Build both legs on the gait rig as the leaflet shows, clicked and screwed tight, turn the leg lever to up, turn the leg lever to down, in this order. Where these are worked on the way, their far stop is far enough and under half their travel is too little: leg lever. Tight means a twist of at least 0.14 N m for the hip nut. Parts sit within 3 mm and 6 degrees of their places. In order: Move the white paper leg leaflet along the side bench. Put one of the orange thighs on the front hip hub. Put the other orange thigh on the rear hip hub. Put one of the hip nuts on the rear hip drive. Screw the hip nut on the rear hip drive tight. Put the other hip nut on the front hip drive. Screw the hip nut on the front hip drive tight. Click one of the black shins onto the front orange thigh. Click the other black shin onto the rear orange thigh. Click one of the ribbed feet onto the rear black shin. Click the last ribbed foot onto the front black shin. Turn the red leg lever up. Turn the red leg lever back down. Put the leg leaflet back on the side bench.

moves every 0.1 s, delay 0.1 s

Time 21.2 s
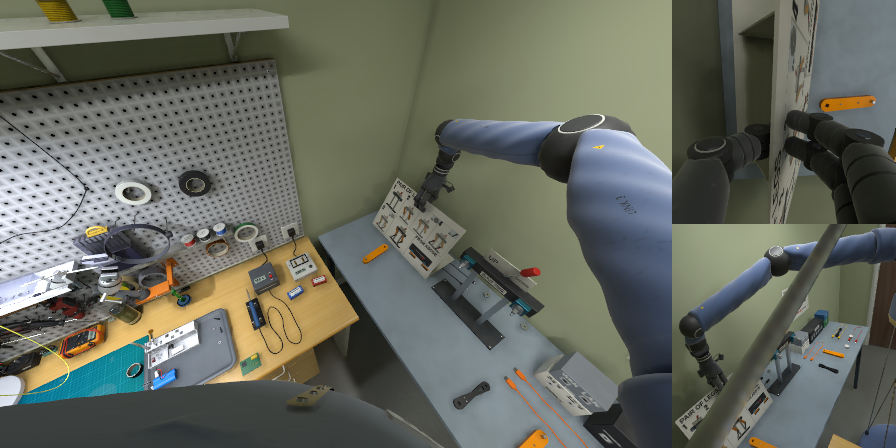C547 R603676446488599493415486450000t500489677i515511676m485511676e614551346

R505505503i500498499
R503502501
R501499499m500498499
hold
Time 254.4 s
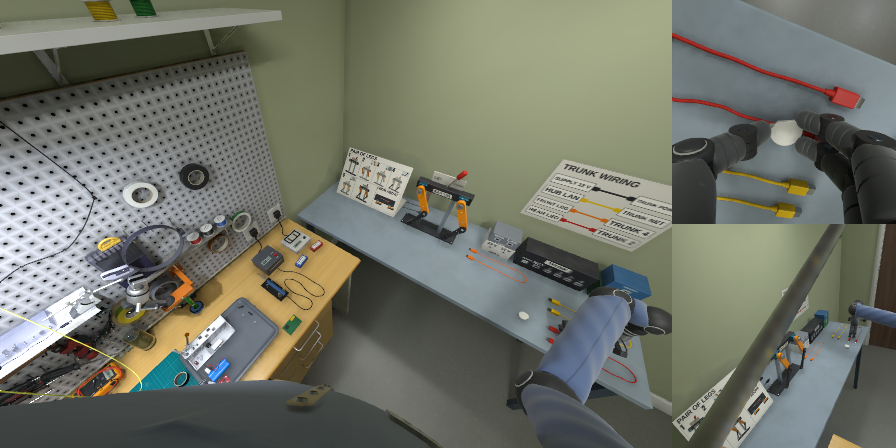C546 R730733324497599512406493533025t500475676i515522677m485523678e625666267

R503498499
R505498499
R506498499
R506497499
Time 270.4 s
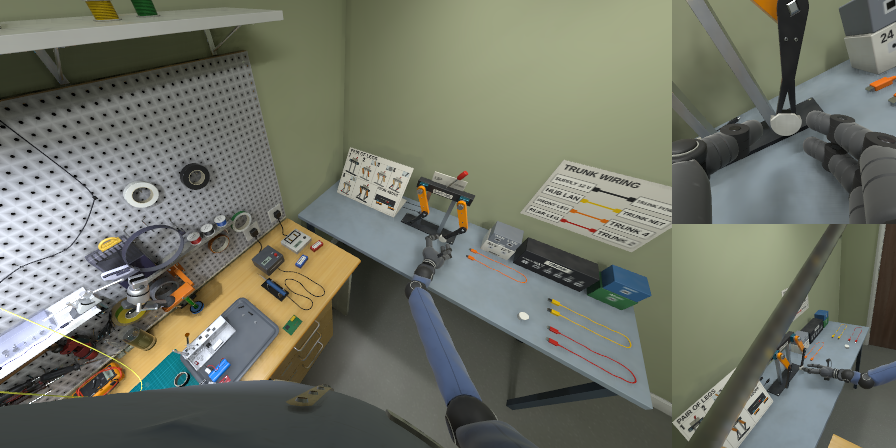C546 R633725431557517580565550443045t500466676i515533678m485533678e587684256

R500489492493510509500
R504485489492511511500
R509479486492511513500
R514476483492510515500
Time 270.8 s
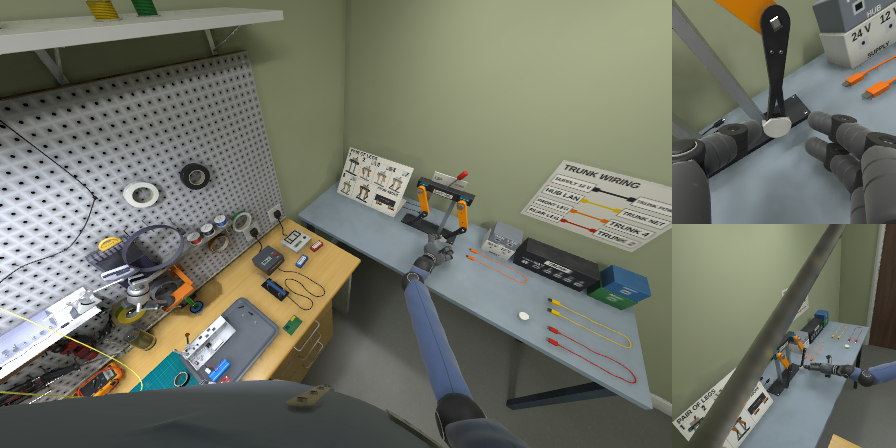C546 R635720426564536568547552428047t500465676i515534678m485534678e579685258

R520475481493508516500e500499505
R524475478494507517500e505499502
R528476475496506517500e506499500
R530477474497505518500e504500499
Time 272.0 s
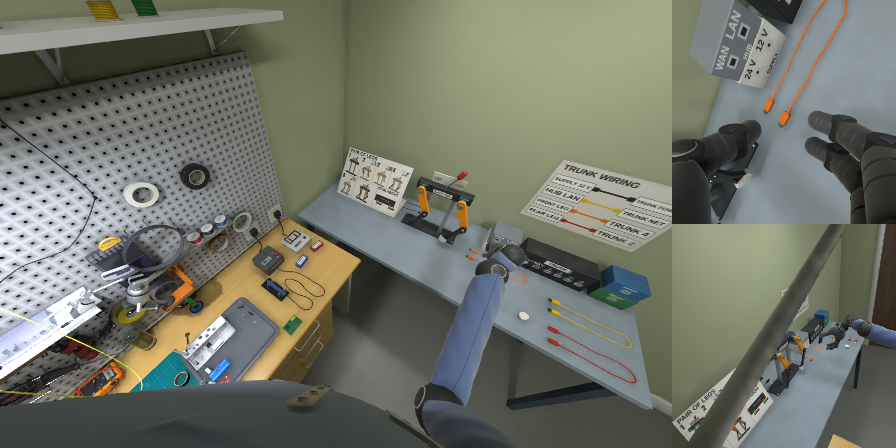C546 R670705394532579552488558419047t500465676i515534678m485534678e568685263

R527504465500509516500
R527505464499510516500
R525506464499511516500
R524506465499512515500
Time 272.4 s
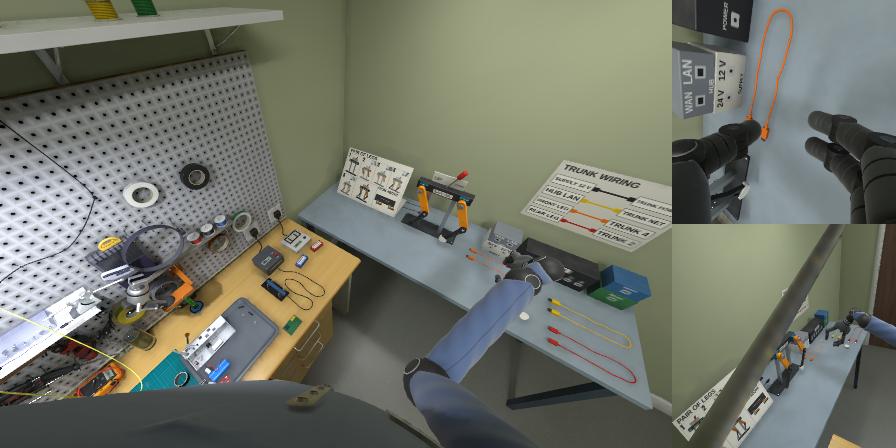C546 R681708379518585549464552423047t500465676i515534678m485534678e562680276

R521507467498512514500
R520506468497513514500
R518507469497513513500
R516507471496513513500
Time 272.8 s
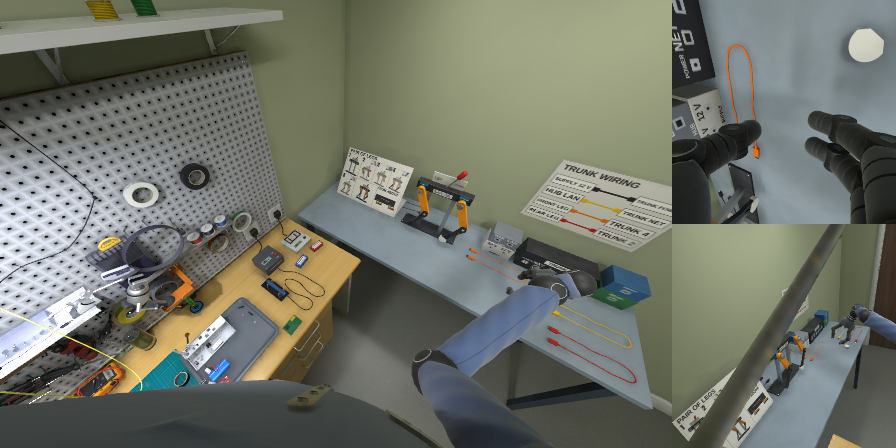C546 R691712364507589544438539432047t500465676i515534678m485534678e570677281

R513506474495514512500
R511506475494514511500
R509506477494514510500
R508505481493514510500
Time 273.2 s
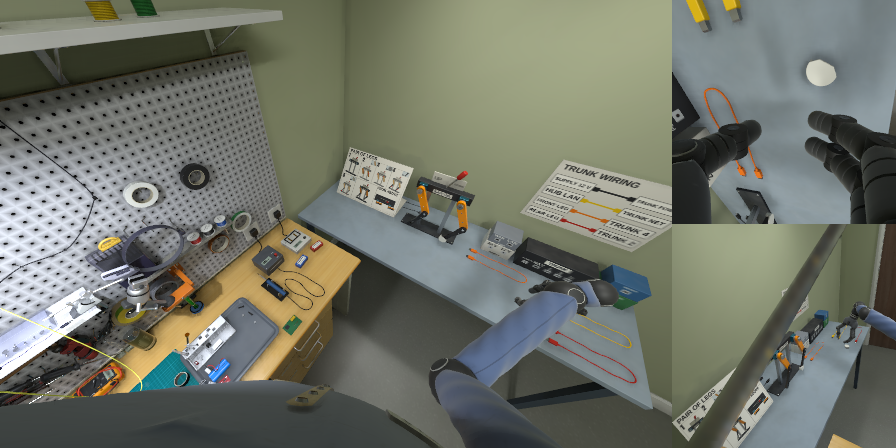C546 R696716353501593537420523444047t500465676i515534678m485534678e581679274

R506504485492515510500
R505504486492515509500
R503503489491514508500e540497479
R502501493490513507500e546494479
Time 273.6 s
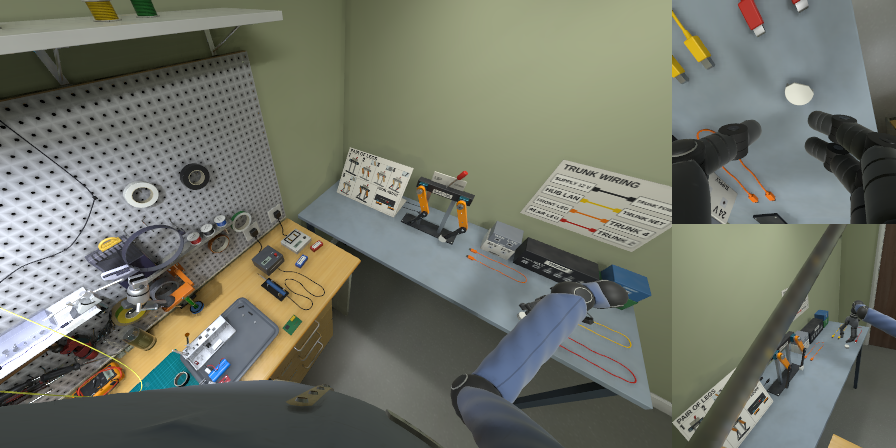C546 R698718348496597525408506461047t500465676i515534678m485534678e595679265

R502501495489512506500e546491482
R501502496489511505500e542489487
R500501498491509504500e536488493
R500500499493506503500
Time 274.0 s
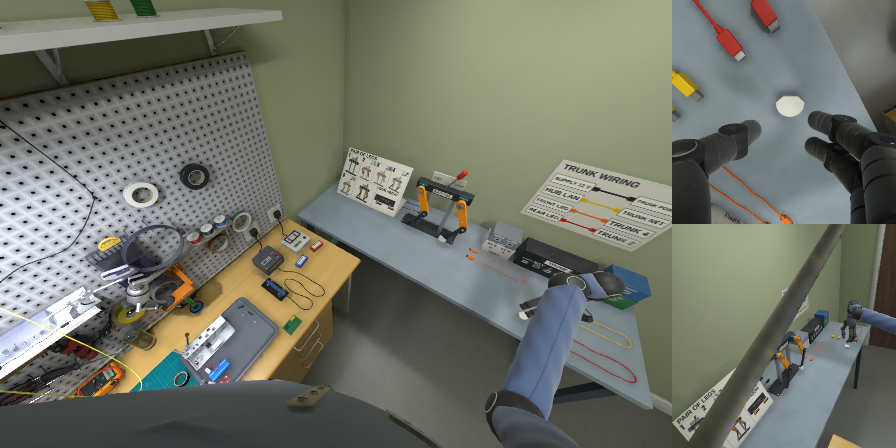C546 R699720346493599512403496475047t500465676i515534678m485534678e609677259

R499498500496503502500
hold
hold
hold
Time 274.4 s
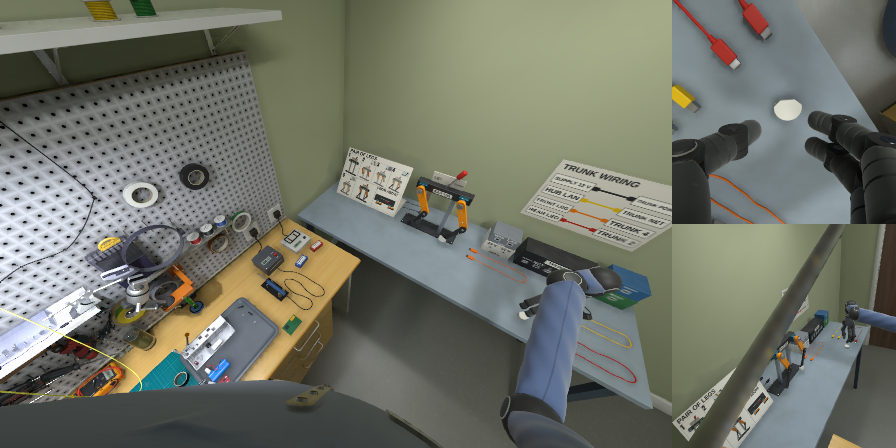C546 R699720346491599508402493480047t500465676i515534678m485534678e616674257

hold
R498509498501499499500
R496518496501498499500e491502507
R495522495500497500500e492501508
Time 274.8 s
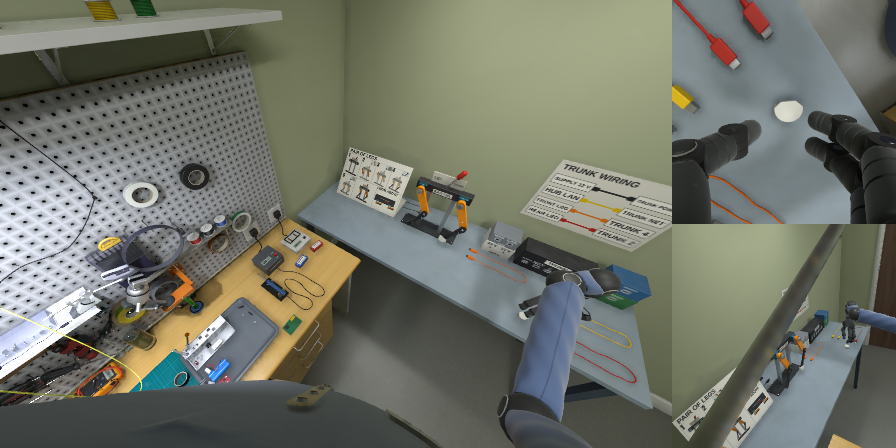C546 R698723346491599508403493479047t500465676i515534678m485534678e615675257

R497519496500498499500e493500509
R497517498
R498515499
R499511500
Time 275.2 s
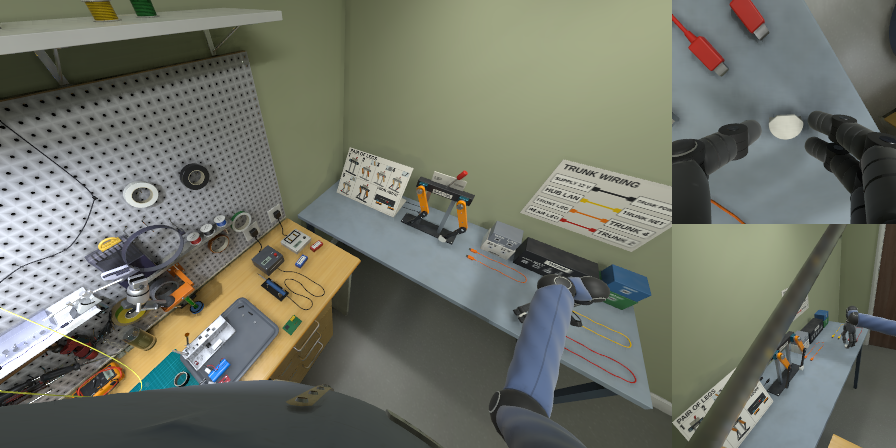C546 R697732344491599509403493477047t500465676i515534678m485534678e610676260

R499506500
R499502499
hold
hold
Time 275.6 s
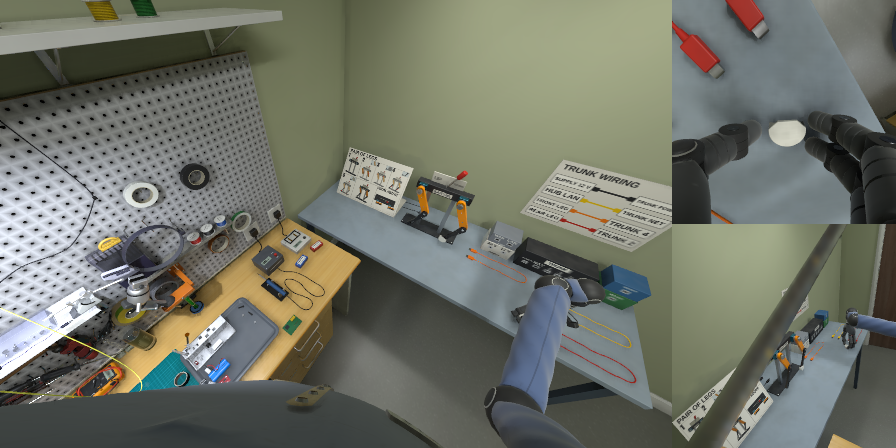C546 R698734344492599509403494476047t500465676i515534678m485534678e609676261

Rt500499501
Rt500503501i500496500m500496500
Rt500504501i500495500m500495500
Rt500505500m500495500
Rt500506500i500495500m500495500
Rt500506500i500495500m500495500
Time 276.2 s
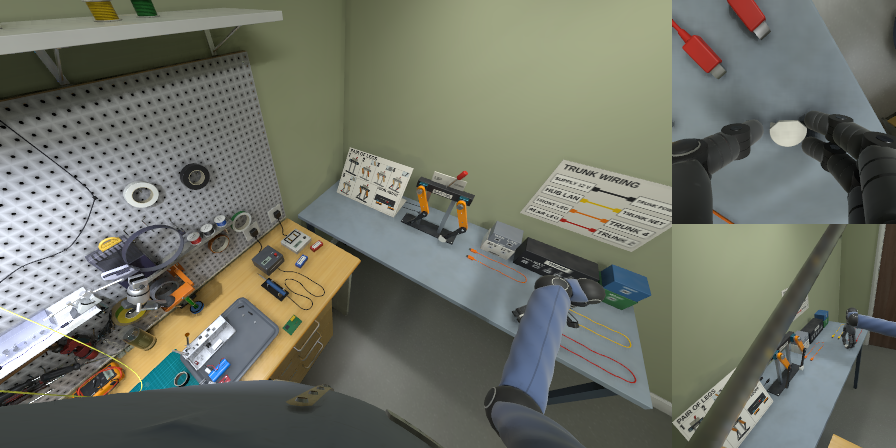C546 R698734344492599509403495476039t500468677i515530678m485530678e609676261

Rt500505500i500495500m500495500
Rt500505500i500495500m500495500
Rt500501500i500495500m500499500
Rt500502500i500499500m500499500
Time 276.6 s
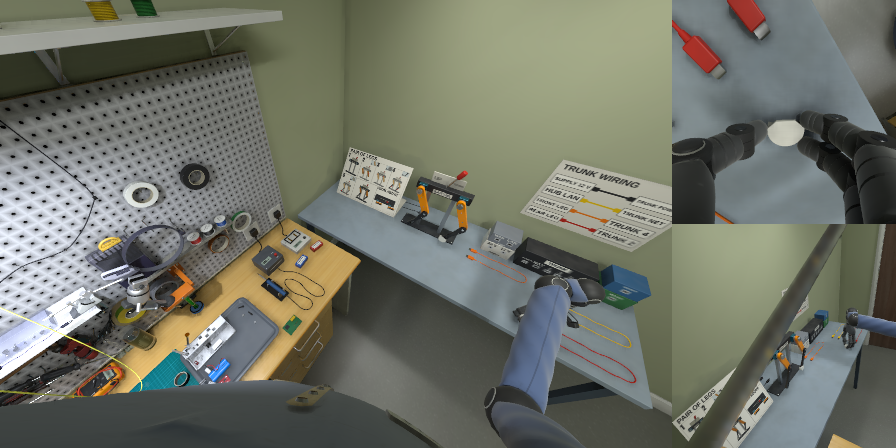C546 R698734344492599509403495476031t500472677i515525678m485525678e609676261

Rt500505498i500498499m500497499
Rt500508497i500497498m500494498
hold
R498499500500500501500t500507498i500496499
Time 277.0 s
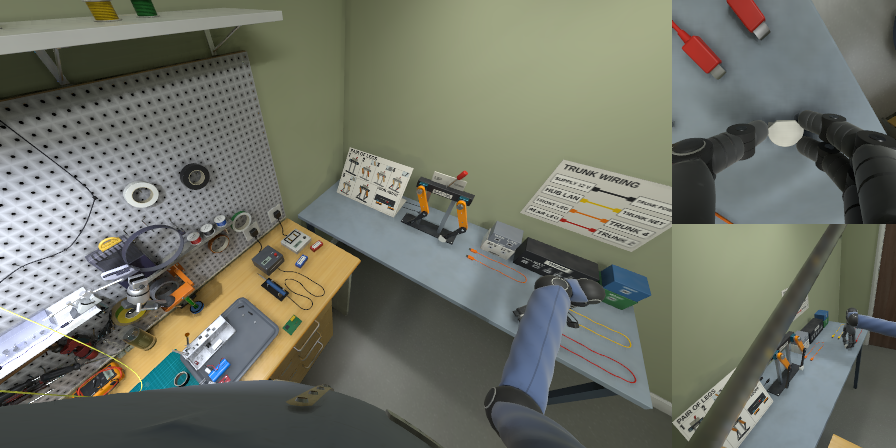C546 R698734344492599509403494476028t500473676i515524678m485524678e609676261

R498493500
R498486500
R498479500500498498500t500505499
R496477502501495496500
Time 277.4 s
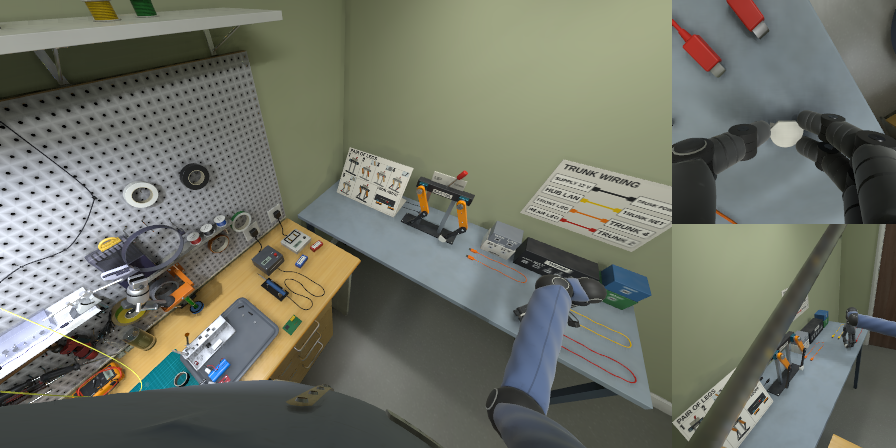C546 R697732344492599508403494477026t500475676i515523677m485524678e610676260

R491480511502492492500
R484486522502489488500i500496499m500494498
R477492532502488486500
R473495537502488485500e480505511
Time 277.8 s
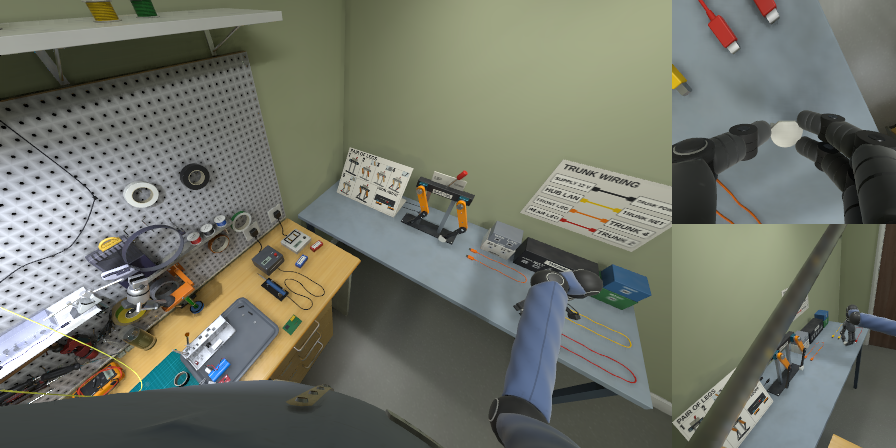C546 R694725350502599510406505466025t500475676i515523677m485524678e609678256

R470496541502489485500e479503517
R468495543501489484500e475503518
R467494543501490484500
R465493542501490484500e469502519
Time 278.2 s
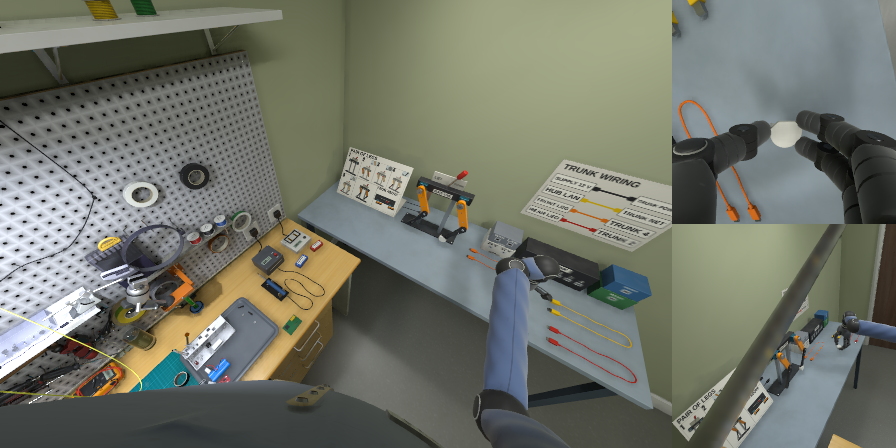C546 R683723366521597514417525451025t500475676i515522677m485523677e602679260

R464491542501490484500e470502519
R463489541501490484500e476502514
R462487539501490483500e483502509
R462486537501490484500e487501507
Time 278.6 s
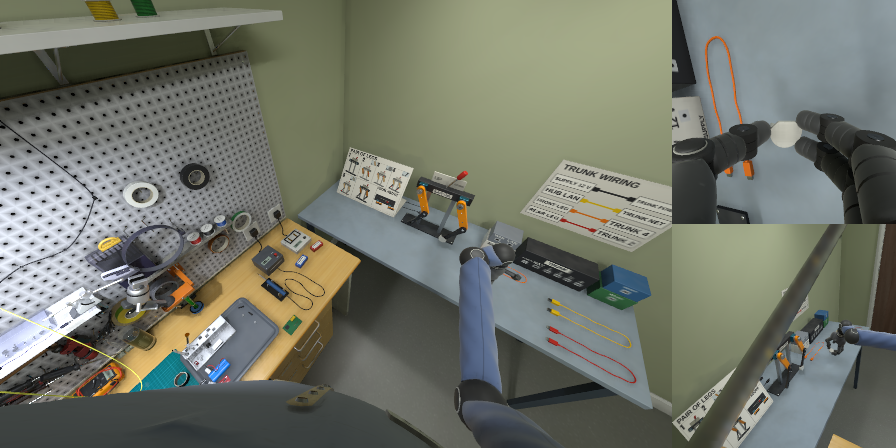C546 R668720386542588521435545439025t500475676i515522677m485523677e591680266

R461484535500489484500e489499508
R461484534500489484500e490499508
R459484533501489484500e490499508
R459485532501489484500e490499508
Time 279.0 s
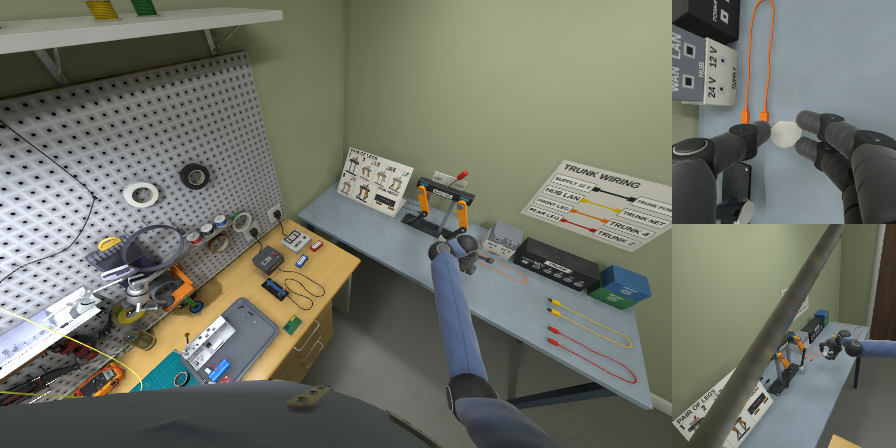C546 R654714399556578528454557432025t500475676i515522677m485523677e589680269

R457486532501489484500e489499508
R457488531501489485500e490499507
R456492531501488485500e490499506
R457496531501488485500e491499506
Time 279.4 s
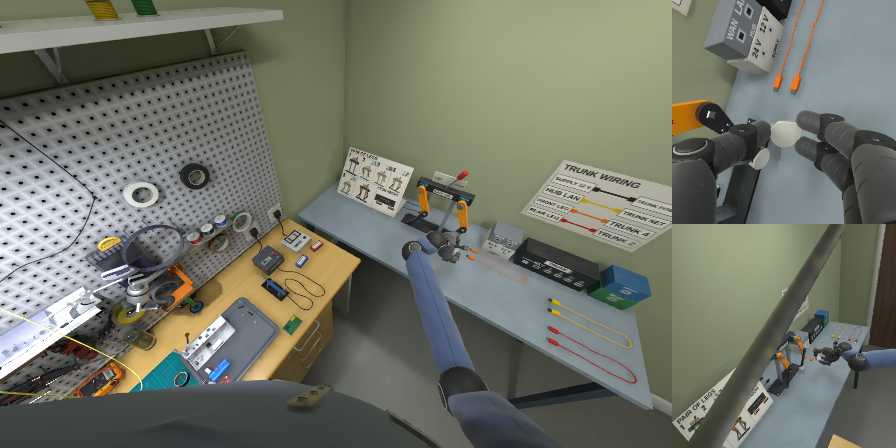C546 R637709413567564538479565427025t500475676i515522677m485523677e584679272

R457501532502487485500e491499506
R457505533502487486500e492499506
R458510533502487486500e492498508
R460514533502487486500e493497510
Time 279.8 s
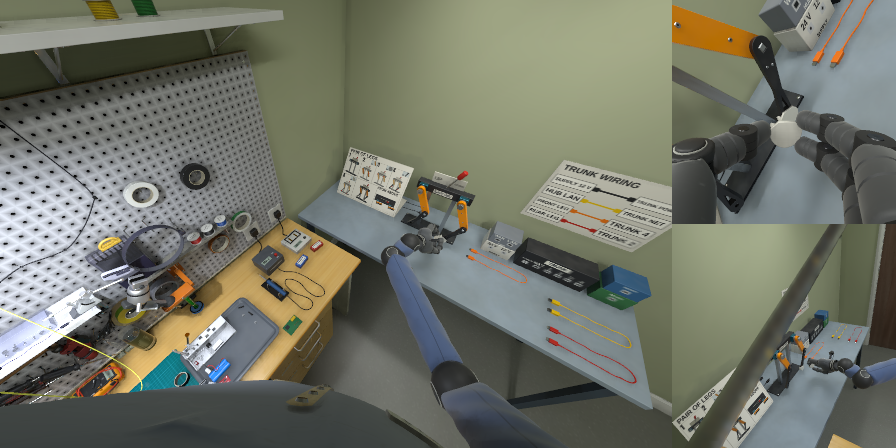C546 R617709429571546553510568427025t500475676i515522677m485523677e579678277

R462518533503487486500e493495512
R464521533503486487500e493494514
R468523532503486487500e493493516
R472523530502486487500e494491518
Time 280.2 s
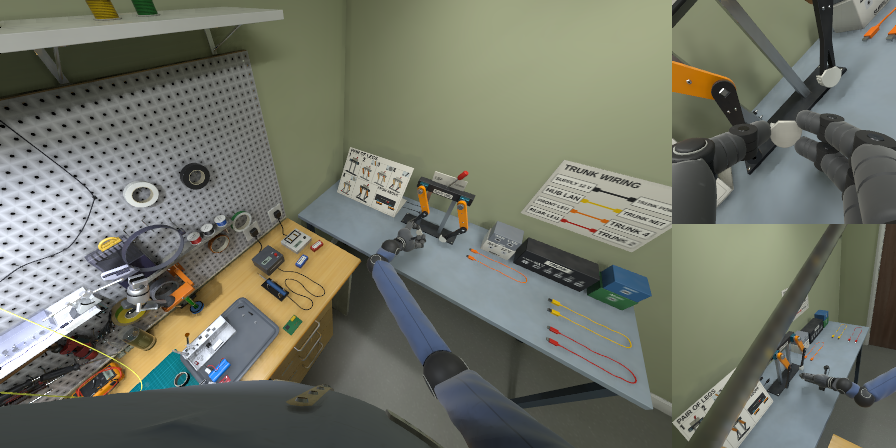C546 R603716441569532565533566433025t500475676i515522677m485523677e576676281

R478520525502487487500
R485515520502488488500e494493513
R492511513502490491500e497497506
R497506506501492493500e500500501
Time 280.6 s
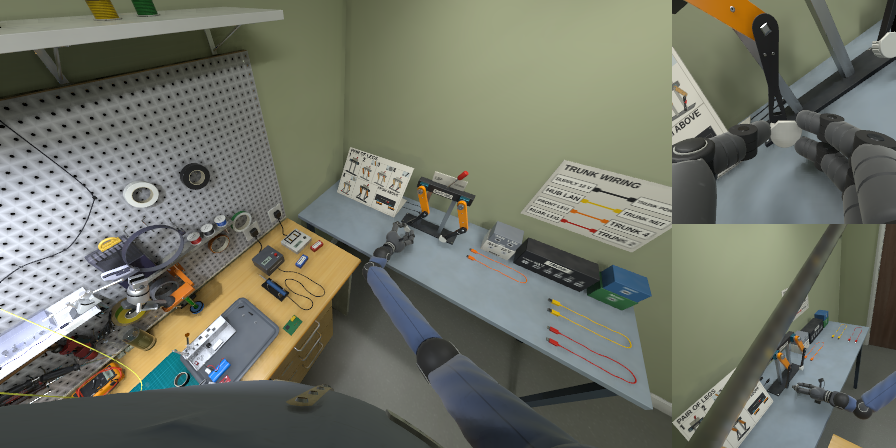C547 R594724453561517578556560443025t500475676i515522677m485523677e572673288

R500502502
R501500500500498499500
hold
hold
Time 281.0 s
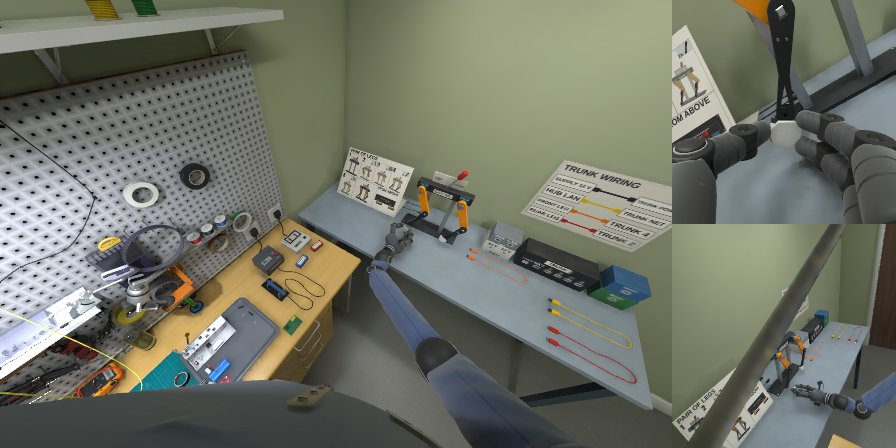C546 R593726455556512582564557448025t500475676i515522677m485523677e572673288

R502499504499500499500m500496499
R506499508499500498500t500503500i500498500m500497500
R508498511499501498500
R507499510498501498500t500502500i500499500m500498500
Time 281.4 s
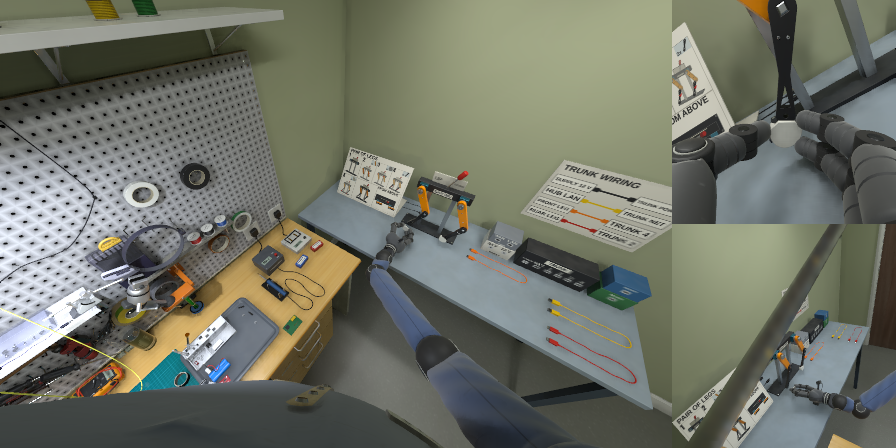C546 R595726457556512582565555447025t500475676i515522678m485523678e572671291

R504499508
R504499505
R502497503
Ri500499499
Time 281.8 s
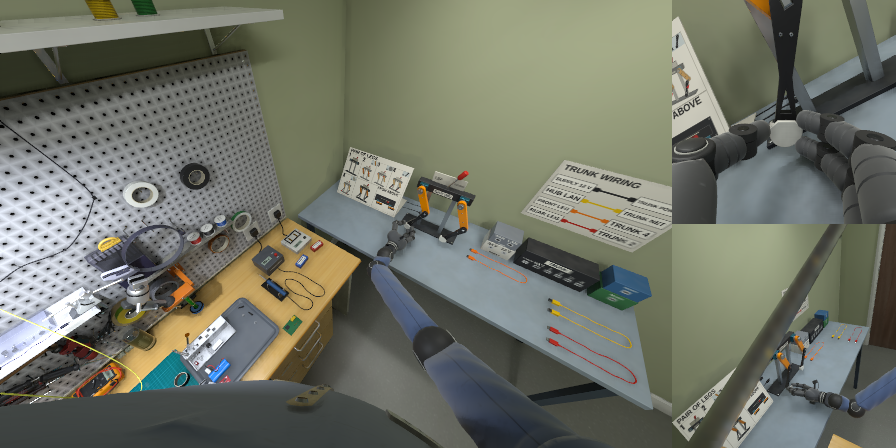C547 R597727460557512581565553446026t500474677i515522678m485524678e571669294

hold
Rt500503499m500497499
R499499499
R500500501
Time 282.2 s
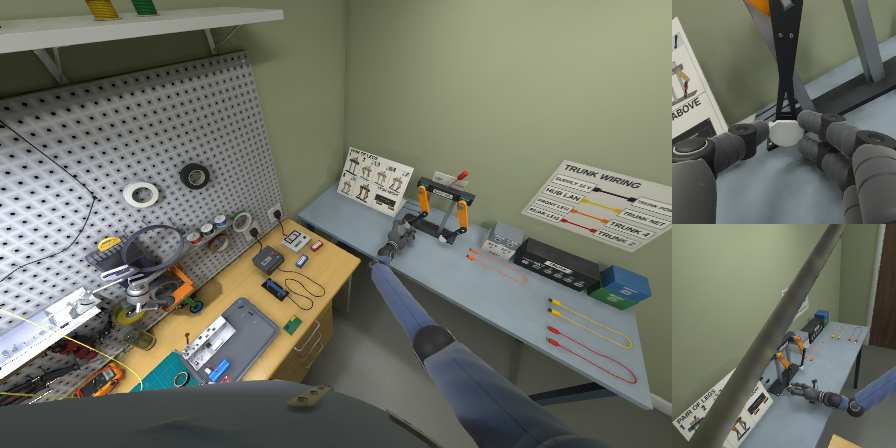C547 R597727461557513581565553446029t500473677i515523677m485525678e571669295

R501500503i500499500
R501499504
R501498502
R501498501
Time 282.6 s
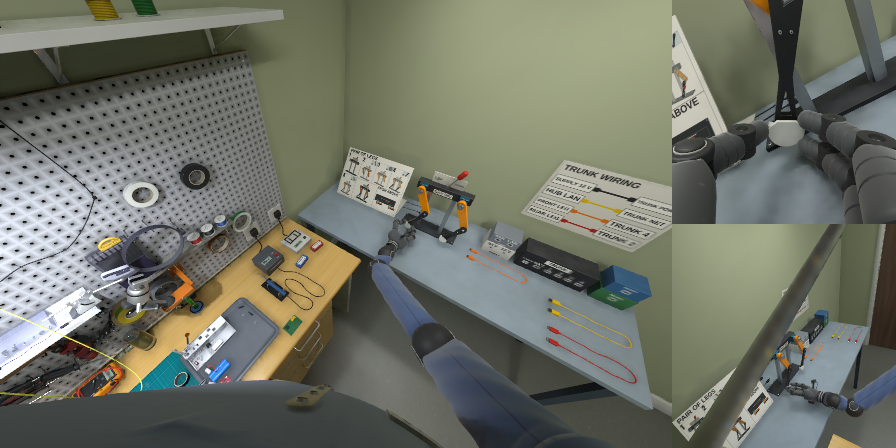C547 R598727462557513581565553446029t500473677i515524678m485525678e570668296

hold
R499499500
hold
hold
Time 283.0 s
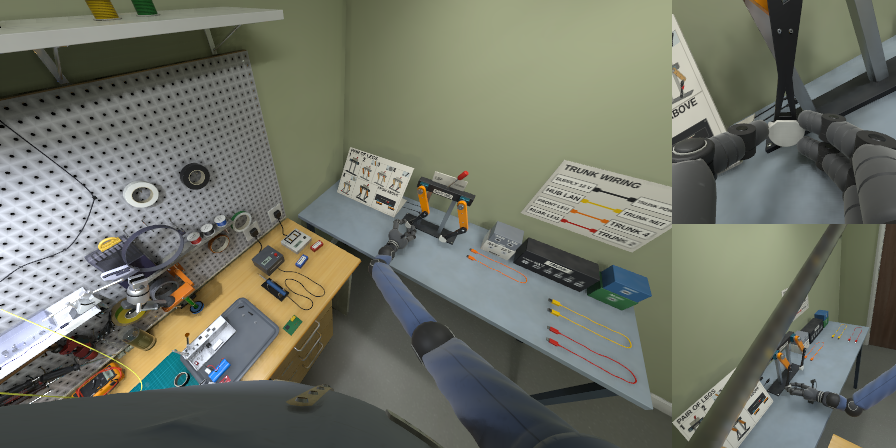C547 R598727462557513581565553446029t500473677i515524678m485525678e570667297

R499498501
R499497501
hold
R500498500
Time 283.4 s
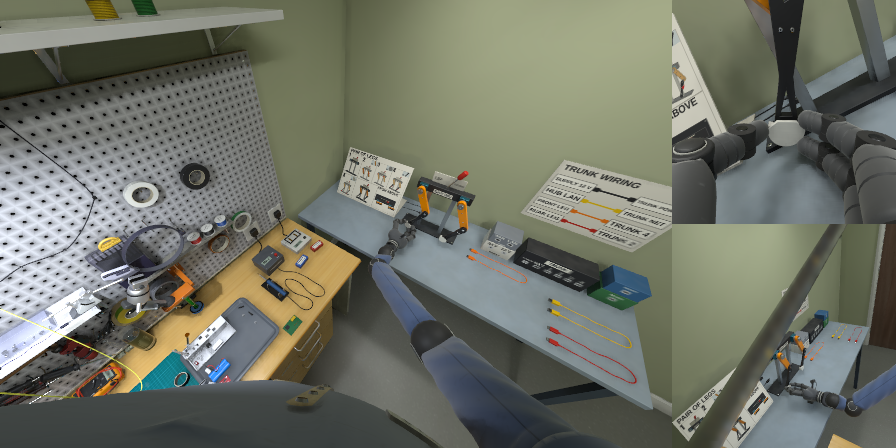C547 R598727463557513581565553446029t500473677i515524678m485525678e569667297

R501498501
hold
hold
hold
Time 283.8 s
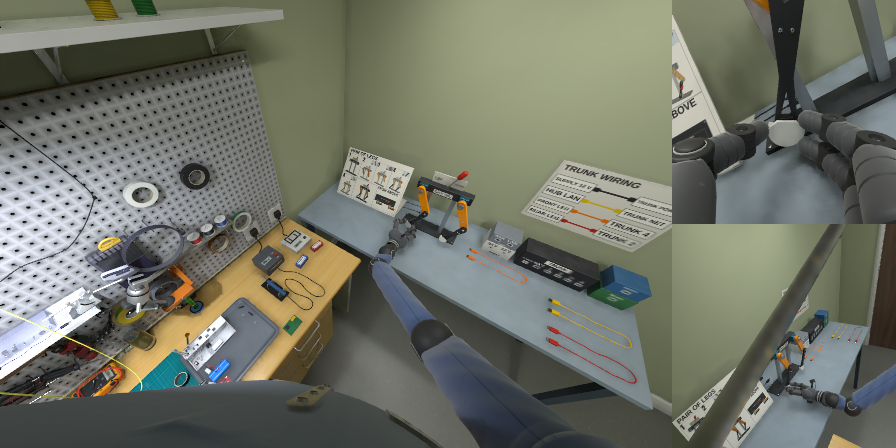C547 R599727463557513581565553446029t500473677i515524678m485525678e569667298

R500498500499500497500t500511497i500493498m500490497
R500498500497500495500t500521492i500485495m500482494
Rt500531486i500477491m500474490
R499499500t500531486i500477491m500473490
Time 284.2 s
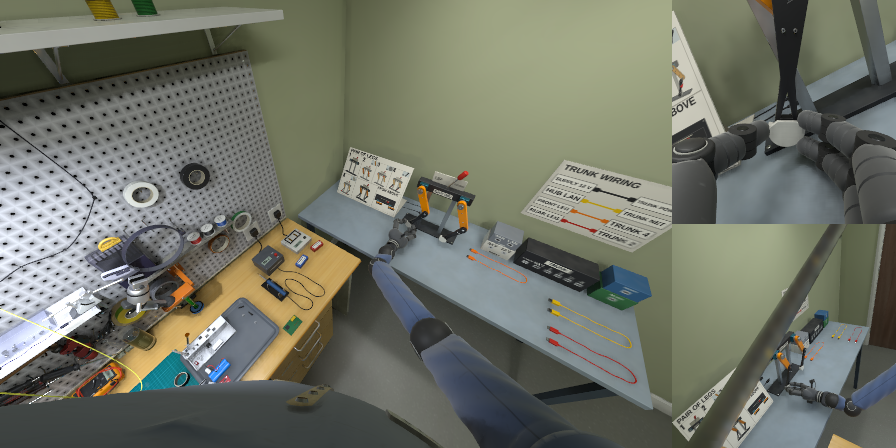C547 R599727464557512581567549445027t500474677i515523678m485525678e569666299

Ri500477491m500473489
Rt500528488i500479492m500474490
R500498499t500522491i500483494m500479492
R500498500t500521492i500484495m500480493
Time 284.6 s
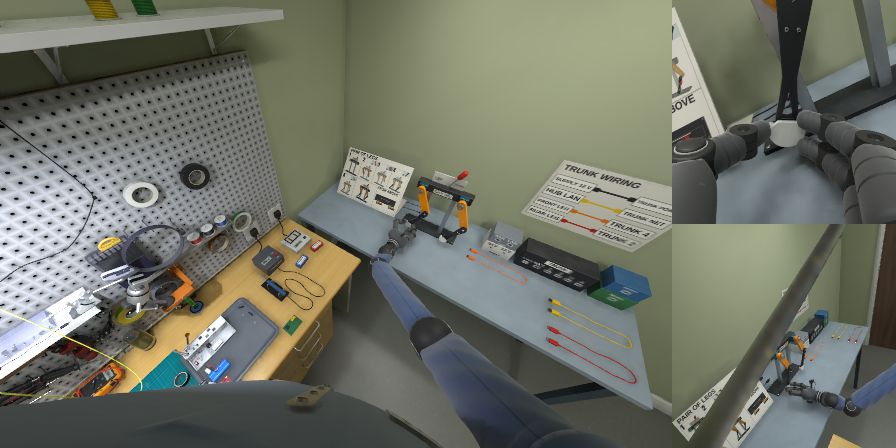C547 R599727464557512581567549445026t500475676i515522677m485525678e569666299

R500498500
R500498501
R502498503
R504498506
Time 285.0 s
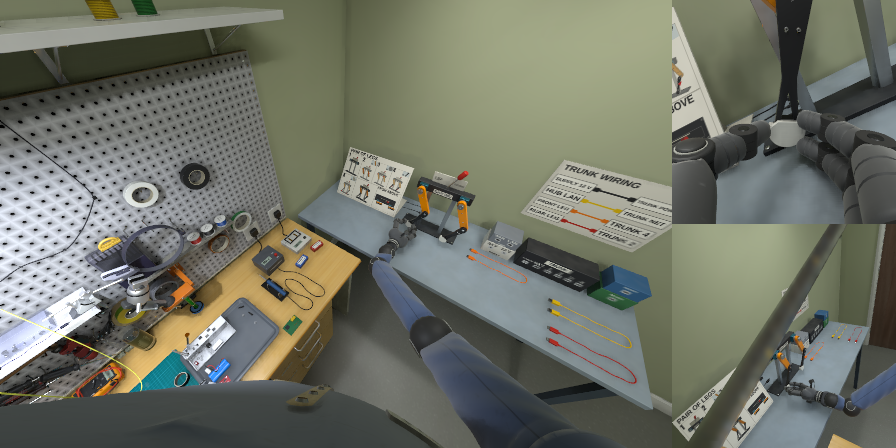C547 R600727465557512581567549445026t500475676i515523678m485525678e568665300

R506498508t500524490i500481493m500477492
R507498510t500527488i500479492m500475490
R507497510t500531486i500477491m500474490
hold
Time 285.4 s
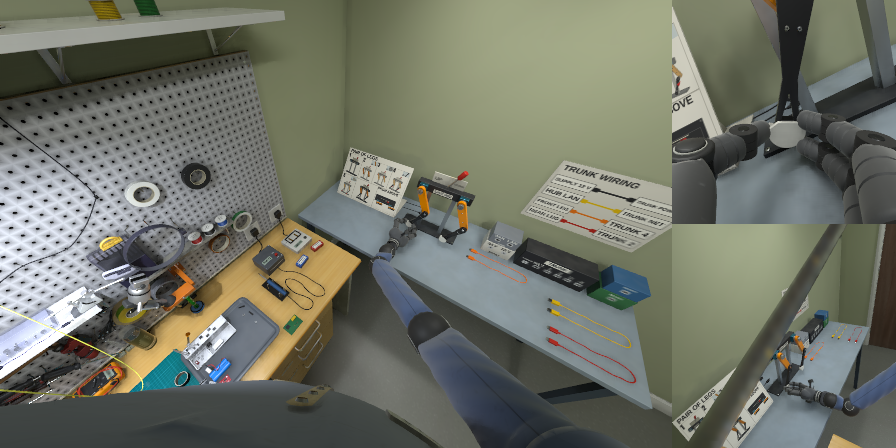C546 R601728466558512581567549445026t500475676i515523677m485525678e568664303

hold
R508498510
R509498511
hold
R507497507
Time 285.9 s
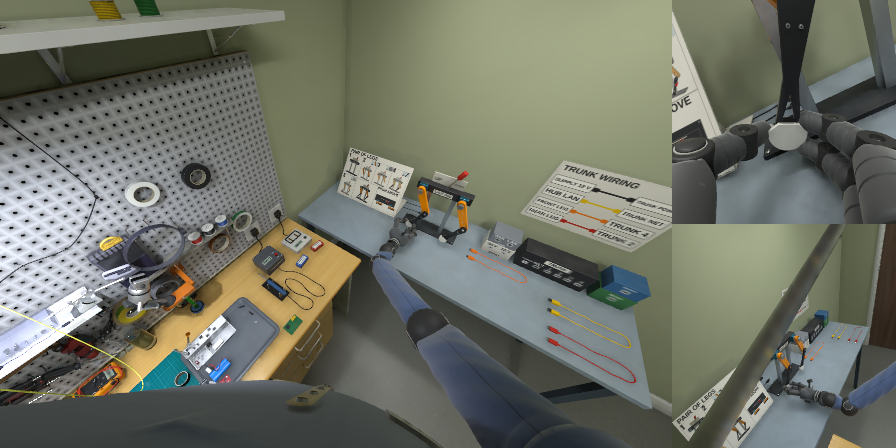C546 R601728467558512581567549445025t500476675i515523676m485524677e567662305

hold
hold
R504497504t500525490i500480494m500479493
R502497501t500519493i500485496m500483495
R502497501t500516495i500488497m500486496
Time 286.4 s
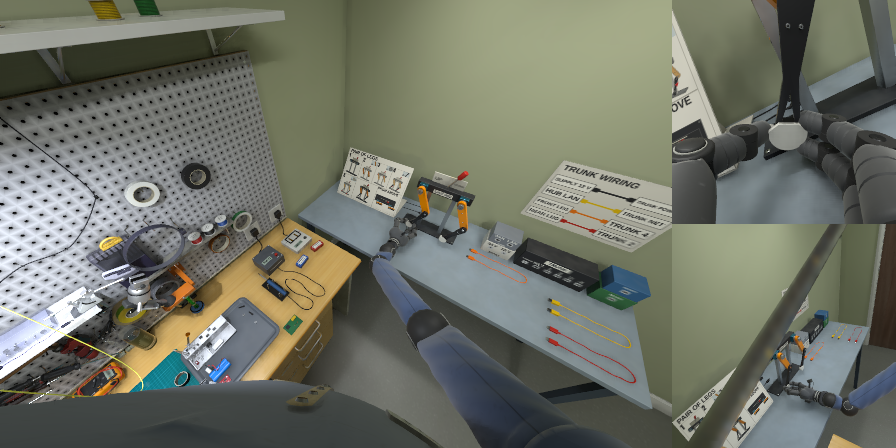C546 R601728467557512581567549445026t500476676i515523677m485524678e567663304

R501497500t500513496i500490498m500488497e504497504
R501497499t500512496i500491498m500489497
R500497499t500511497i500492499m500490498
R499497498t500510497m500491497
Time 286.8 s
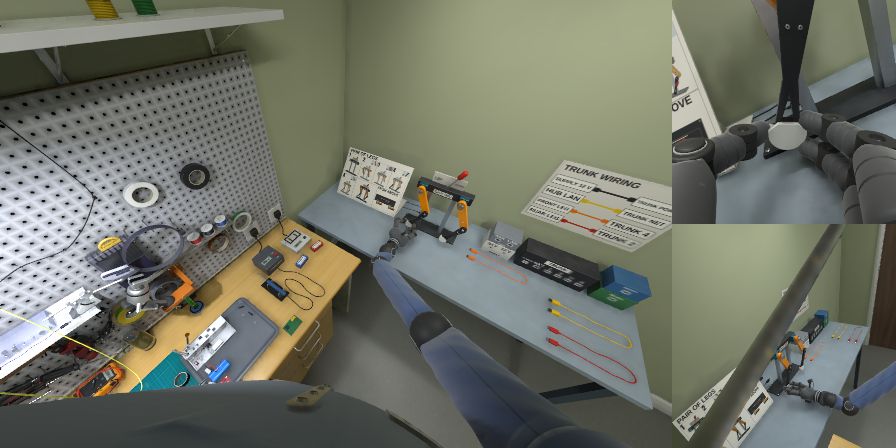C547 R600727466557512581567549445027t500475676i515523677m485525678e569664302

R498497497i500493498
Rt500509497i500493498m500491497
Ri500494498m500492498
hold
R499498498
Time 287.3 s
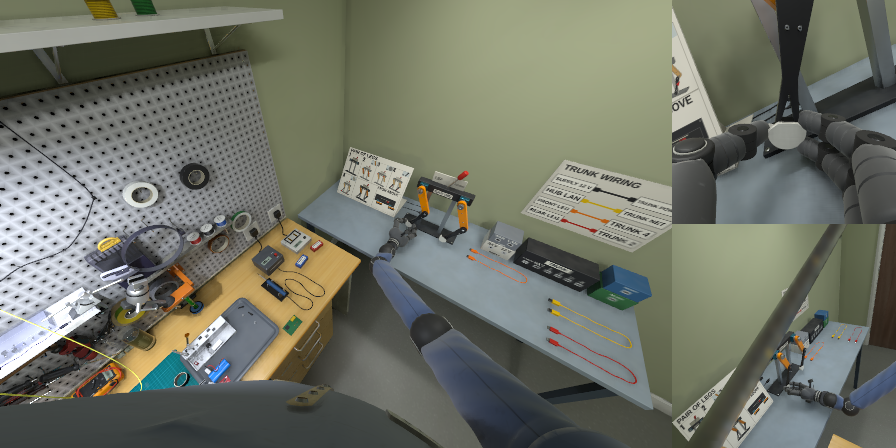C547 R600727465557512581567549445028t500474676i515523678m485525678e569664301

Rt500506498i500495498m500494498
Rt500502500i500498500m500498500
R500497499t500499500i500501500m500501500
Rt500498500i500502500m500502500
R499496499t500497500i500504500m500503500
R497496497t500497500m500503500
R495496493
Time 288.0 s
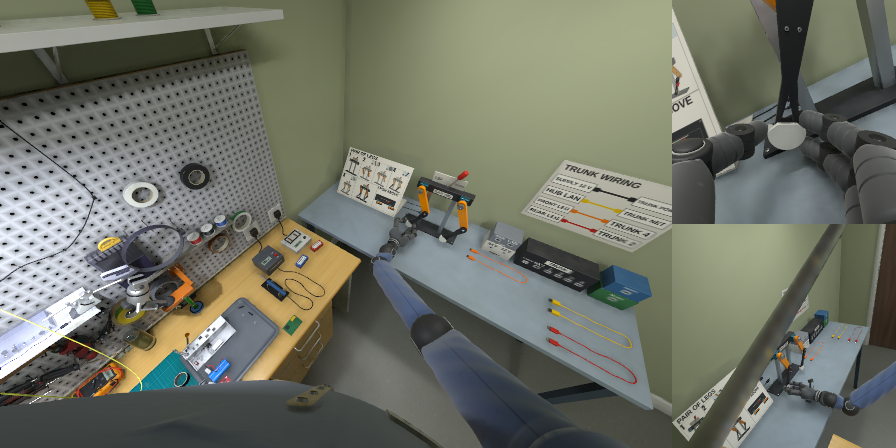C547 R600727465557512581567549445034t500471677i515526678m485528679e569665300

R490495487t500499500
R488495484m500501499
R491496488i500502500
Rm500500499
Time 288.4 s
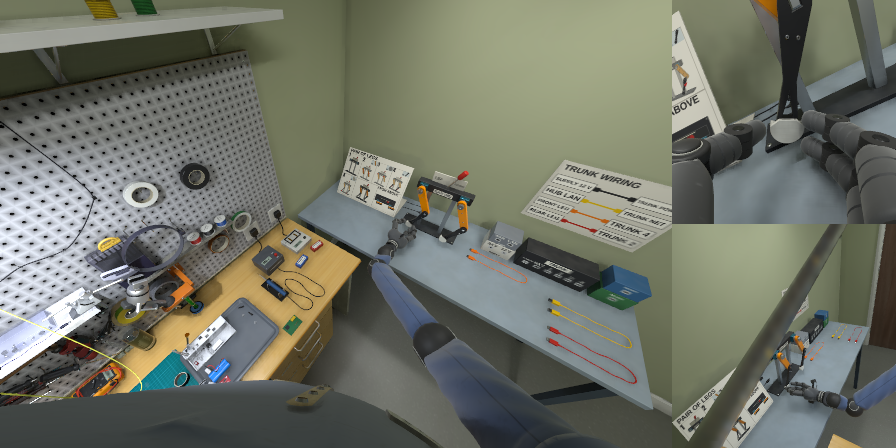C547 R597726461557513581567549445037t500469677i515528678m485530679e571669295

hold
hold
R496497495500500499500t500497500i500503500m500503500
R494494490500501499500
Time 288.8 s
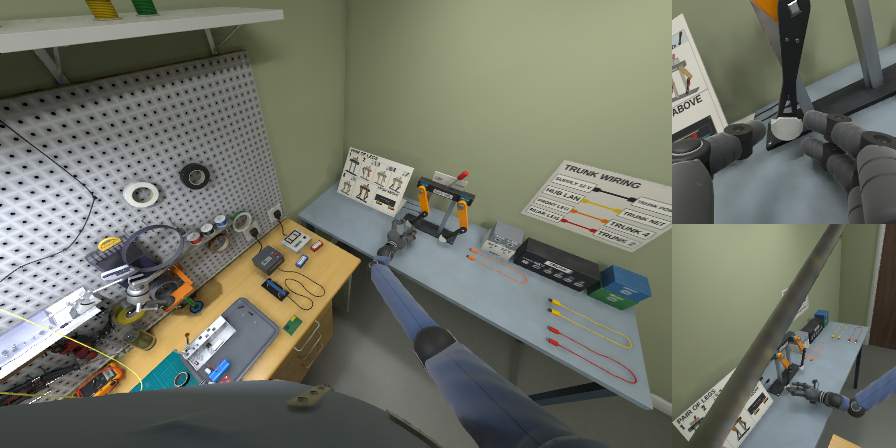C547 R597726460557512581567549445038t500469677i515530678m485530678e571670293

R498483488500502498500t500497500
R504469490501502498500e516504491
R510458489501502498500e526504487
R513451488500501498500e531505483
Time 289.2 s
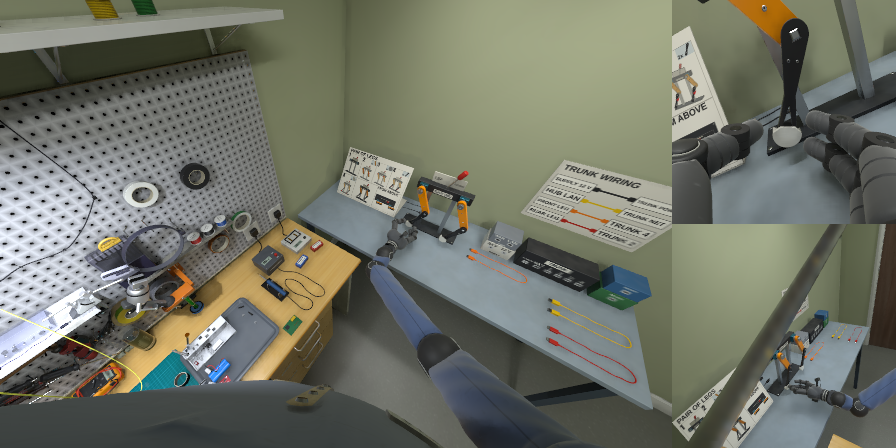C547 R596719456559511580567548443044t500466677i515532678m485533678e575672289

R514447488e532504483
R514446488500499499500e532501484
R514446489500498499500e533499485
R514446490499497499500e533497487
